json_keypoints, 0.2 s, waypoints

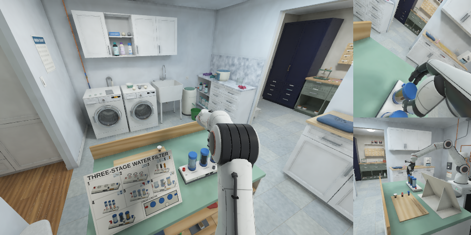R 687 -271 1022, 0 1 -100, 19 -98 -1, 63, tips 22 24 176, 34 108 178, 9 108 178, -14 58 92, -31 56 84. Base. Camera 31 138 1644, 86 -18 -48, -20 -98 0
{"arm": {"points": [687.9, -272.8, 1142.4, 679.5, -230.8, 1022.9, 695.4, -311.7, 1021.8], "thumb": [21.8, 24.4, 176.4], "index": [33.7, 108.3, 177.9], "middle": [8.8, 108.2, 178.0], "ring": [-14.1, 57.7, 91.9], "little": [-30.9, 56.0, 83.6]}, "base": [0.0, 0.0, 0.000]}

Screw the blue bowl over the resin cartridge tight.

{"arm": {"points": [685.5, -273.3, 1144.6, 663.8, -237.4, 1024.8, 709.0, -306.6, 1024.4], "thumb": [21.9, 24.5, 176.4], "index": [33.6, 109.0, 177.9], "middle": [8.8, 108.3, 177.3], "ring": [-14.1, 56.7, 93.9], "little": [-30.8, 56.1, 83.7]}}
